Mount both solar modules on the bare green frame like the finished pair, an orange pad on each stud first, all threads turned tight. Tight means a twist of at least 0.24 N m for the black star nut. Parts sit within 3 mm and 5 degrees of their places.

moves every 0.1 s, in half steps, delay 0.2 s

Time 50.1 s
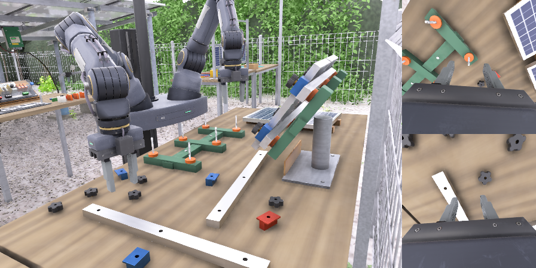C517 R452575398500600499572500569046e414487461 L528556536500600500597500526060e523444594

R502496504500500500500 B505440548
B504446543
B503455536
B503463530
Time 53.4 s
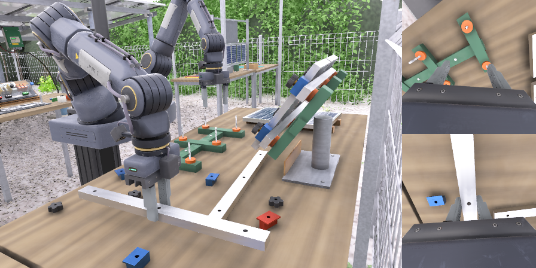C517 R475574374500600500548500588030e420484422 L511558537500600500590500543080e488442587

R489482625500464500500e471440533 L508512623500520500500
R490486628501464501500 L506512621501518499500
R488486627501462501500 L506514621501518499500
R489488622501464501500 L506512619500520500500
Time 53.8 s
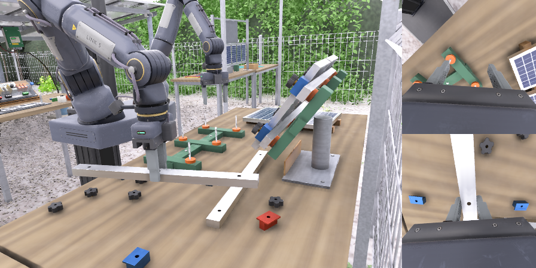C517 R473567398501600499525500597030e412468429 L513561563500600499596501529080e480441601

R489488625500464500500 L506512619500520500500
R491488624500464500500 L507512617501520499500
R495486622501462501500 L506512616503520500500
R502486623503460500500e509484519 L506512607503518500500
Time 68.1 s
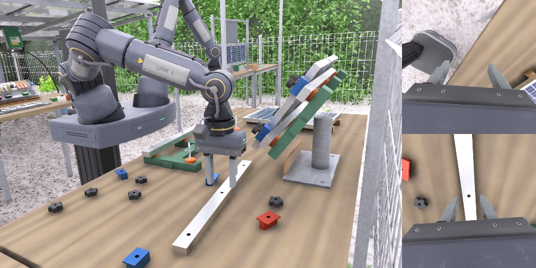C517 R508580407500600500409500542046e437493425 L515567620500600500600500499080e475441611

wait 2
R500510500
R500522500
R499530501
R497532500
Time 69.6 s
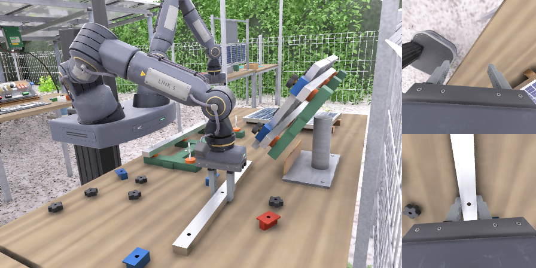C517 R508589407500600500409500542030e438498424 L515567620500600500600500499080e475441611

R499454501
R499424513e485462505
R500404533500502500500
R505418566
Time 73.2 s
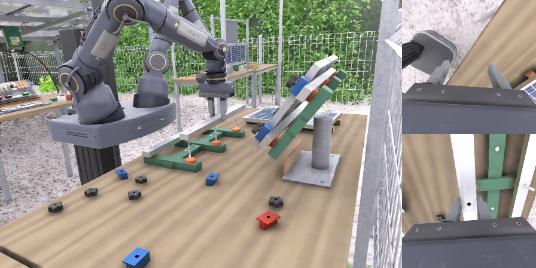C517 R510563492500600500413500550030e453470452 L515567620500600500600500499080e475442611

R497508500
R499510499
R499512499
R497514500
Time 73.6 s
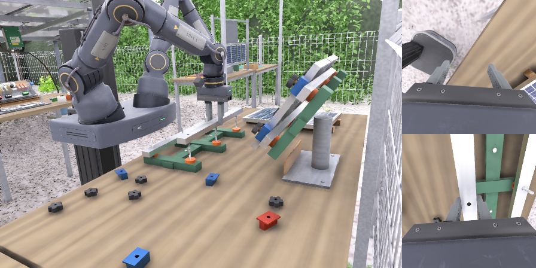C517 R509565493500600500413500550030e453470451 L515567620500600500600500499080e475442611

hold
R497500500
hold
hold
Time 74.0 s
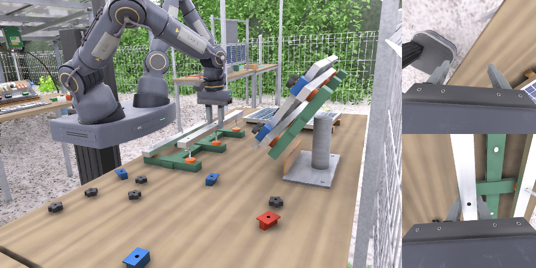C517 R509568493500600500413500550030e454472451 L515567620500600500600500499080e475442611

R499512499
R499530499
R497542500
R497544500
R497536500
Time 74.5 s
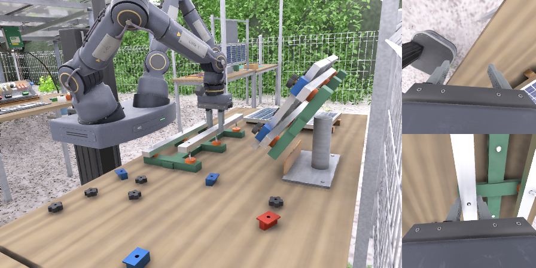C517 R509573493500600500413500550030e455473451 L515567620500600500600500499080e475442611

R497522500500500500510e510518495
R497510500
hold
hold
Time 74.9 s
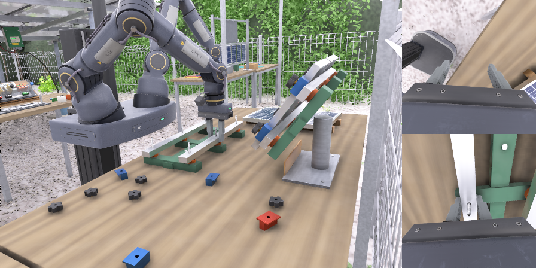C517 R509580493500600500413499550030e458478451 L515567620500600500600500499080e475441611

hold
hold
R497496500500500500540
R499480507500498500500
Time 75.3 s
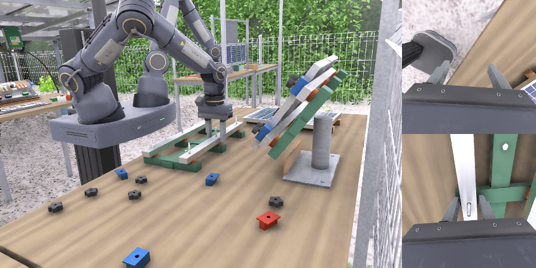C517 R509580493500600500413500550040e459478451 L515567620500600500600500499080e475441611

R500464521500494500500
R503460556500486500500
R507462590500476500500
R509464610500472500500
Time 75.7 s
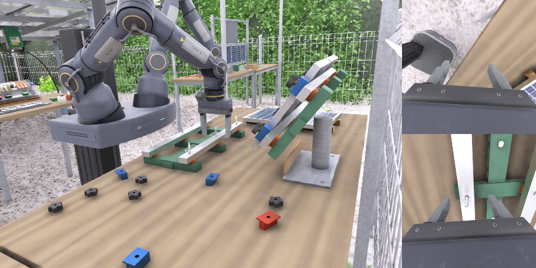C517 R509577495500600500412499548080e458476452 L515567620500600500600500499080e475441611

R509462618500470500500
R509464616500470500500e536506568
R509466616501470499500e535510569
R508468607501472499500e531510571
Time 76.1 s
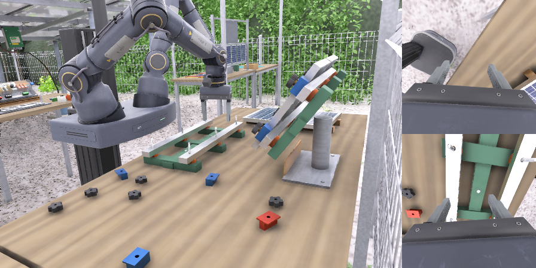C517 R512567521499600500404499527080e465475465 L515567620500600500600500499080e475441611

R506470597500474500500e525510568
R504478571500480500500e517508553
R501484547501488499500e510506533
R500490527501494499500
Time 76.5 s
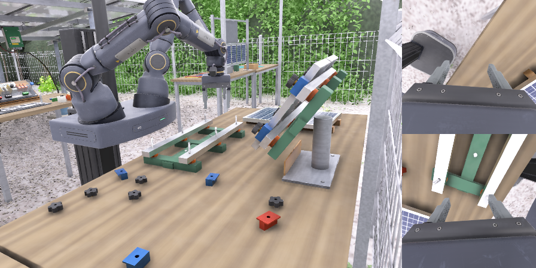C517 R513561543499600500400499506080e471477481 L515567620500600500600500499080e475442611

R501496511
R497498503500498500500
hold
hold
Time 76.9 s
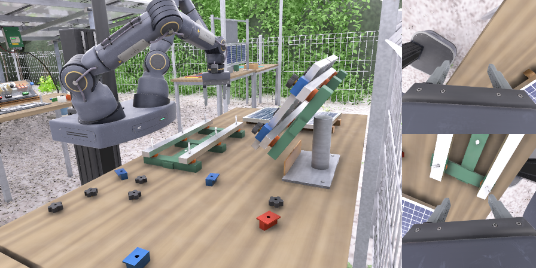C517 R514559549500600500400500502080e473478486 L515567620500600500600500499080e475441611

hold
B500503498
B499510490
B499520480
B499531470
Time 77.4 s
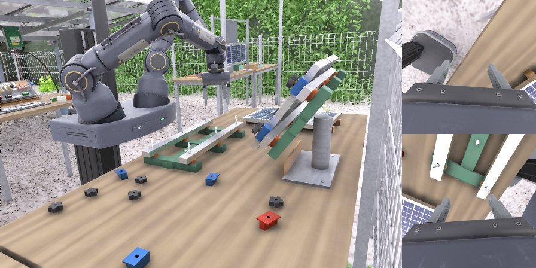C517 R514559549499600500400499501080e473478486 L516567620501600500600499498080e475441611

B499540461
B499549452
B499555446
B499561440
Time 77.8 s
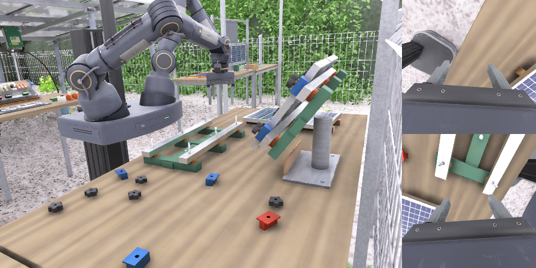C517 R519559551500600500401500510080e473478492 L528567621501600500599499490080e486442616

B499564437
B499566435
B500565436
R497498497 B500565437
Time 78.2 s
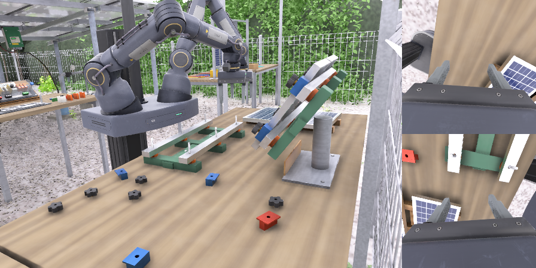C517 R532559554500600500404499528080e476478504 L553567622501600500596499472080e511442624

B499561441
B499556445
B499548452
B499542459
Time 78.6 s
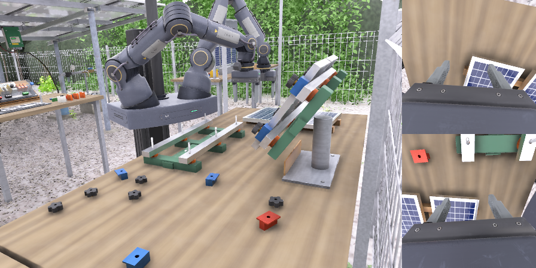C517 R546559555500600500411499546080e481478517 L579567618500600500589500454080e539441628

B499532468
L499498501500500500500 B499521479
B499511489
hold
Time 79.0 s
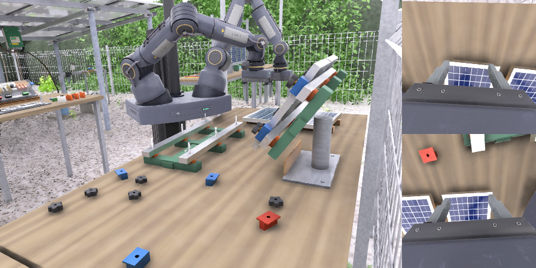C517 R556560554499600500418499557080e486478524 L596567612500600500582500443080e557441627

hold
hold
L499500501
hold
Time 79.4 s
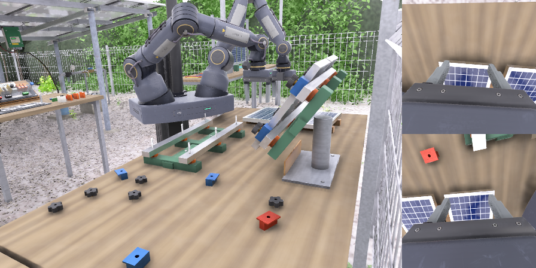C517 R556559553500600501419499558080e487477525 L598567611500600500581500442080e560441627

hold
hold
R497514500 L494514500
R497534500 L494532500
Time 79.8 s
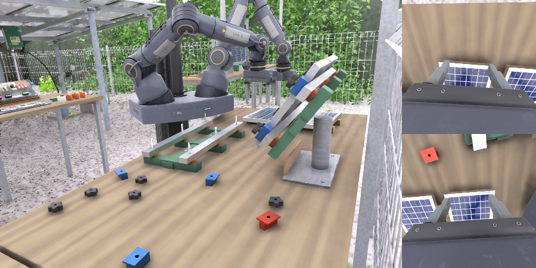C517 R556559553500600501419499558080e487478525 L598567611500600500581500442080e560442627

R496554499 L494540500
R496562499 L496536499
R496556499499500499500 L494522500
R497540500 L496508502
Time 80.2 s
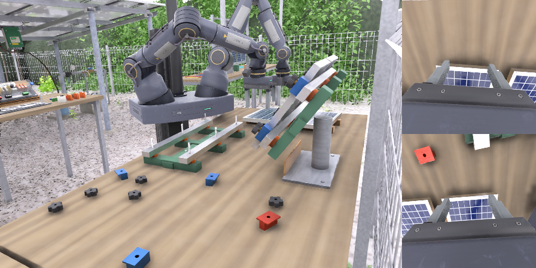C517 R556568553499600501419499558080e488480525 L598574611500600500581500442080e565444624

R496522502
R497508500
hold
hold
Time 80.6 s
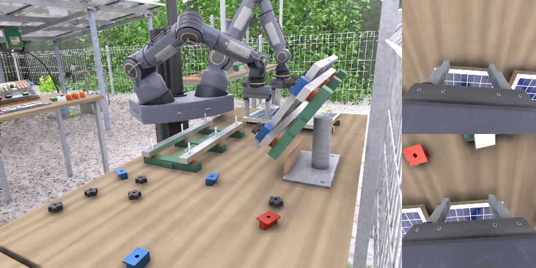C517 R556576553500600500419500558080e491484525 L597576611500600500581500442080e568446623

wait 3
R499510501 L499510501
R499522501 L499522501
R499528501 L500528500
R497526500 L497526500
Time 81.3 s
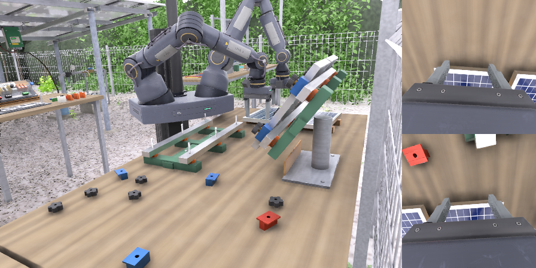C517 R556577553500600500419500558080e491485524 L597577611500600500581500442080e569446623

R497520500 L497520500
R497512503e503516494 L497510500
R500504506e504512498 L494504497
R503500508 L491500492
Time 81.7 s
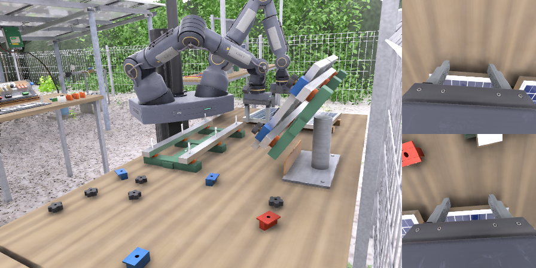C517 R556583553500600500419500558080e492488525 L598583611500600500581500442080e574450620

R506498511 L490498491
R505498512 L490498491
R505498512 L490498491
R507496517 L486496485501500501500
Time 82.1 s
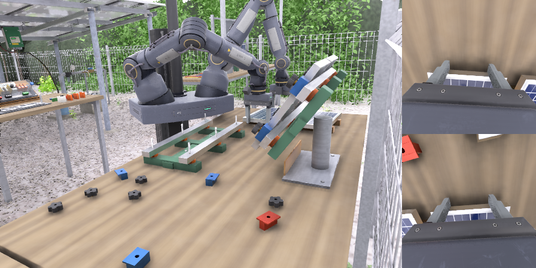C517 R557584554500600500419500558080e494490525 L597584609500600500581500442080e575450619

R508484518 L485484487
R509466519 L485468487
R508438521 L485444489
R505418521 L484424485496502502500
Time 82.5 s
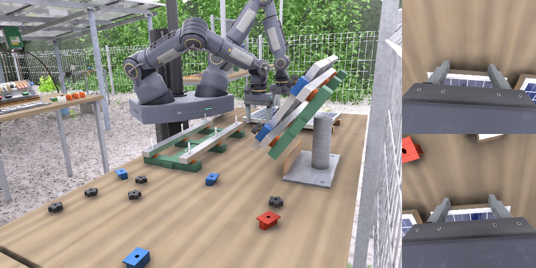C517 R557583554499600498419500558080e494489526 L597583609501600502581500442080e573449618

R487414515506508497500 L477420471497508503500
R468420509506516497500 L472426453497516503500
R446450503504524496500e447456479 L464454432497526503500
R432476501504532496500 L456482420497532503500
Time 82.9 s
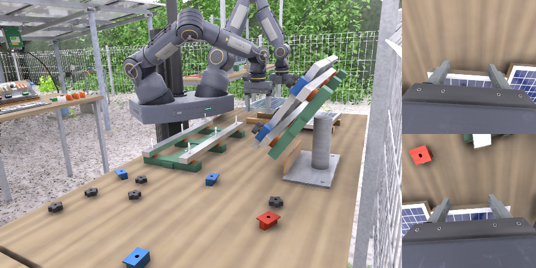C517 R555569553498600498420500560080e489481526 L596568607501600502580500440080e560442625

R429488498506532497500 L450496415497534503500
R429490498504534496500 L446498411497534503500
R431492499504534496500 L444498409497536503500
R433492499504534496500 L442498410496536504500
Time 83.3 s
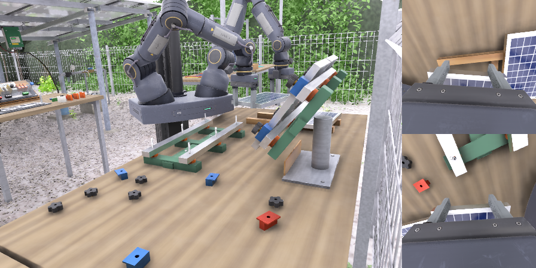C517 R540563549498600498435500576080e476471521 L591563593501600502565501424080e557440625

R438492498503534494500 L439500407496536504500
R440492497503534494500e442472496 L436500407497536503500
R443492497503534494500 L432498409497536503500
R446492497503534494500 L430498410497534503500
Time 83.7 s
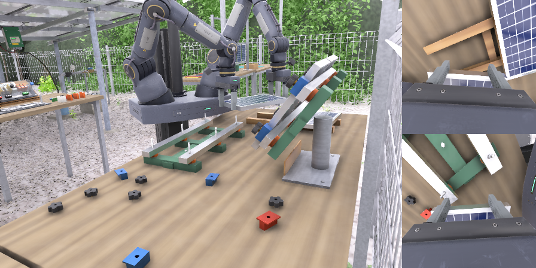C517 R522563546498600498456500590080e463463519 L583563576501600502544501410080e561442618

R452492497503534494500 L429498412499534504500
R453492495503534494500 L426498409497536506500
R456494492501534493500 L423498409497536506500
R459494492501534493500 L422498413499534504500
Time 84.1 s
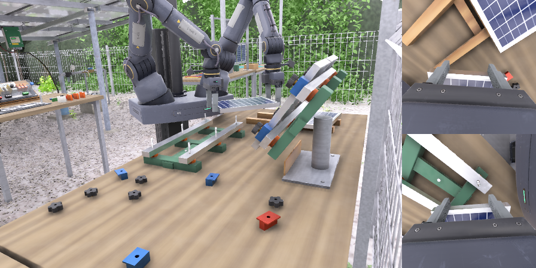C517 R506563544497600499481500598080e451457520 L573563557502600502519501402080e564444606

R461492492501534493500 L418498415499534504500
R461492489500534494500 L415500415499534504500
R465494488500534494500 L412500415499536504500
R467494486500534494500 L411498417499536504500
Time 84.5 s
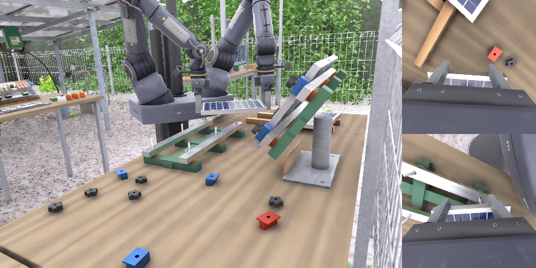C517 R493563542497600500507500600080e440451524 L561563537502600501493502400080e565449592

R471494485498534493500 L408498420499536504500
R475494483498532493500 L411498428499532504500
R482494484498528493500 L419498440500528506500
R491494483498522493500 L433498455500522506500
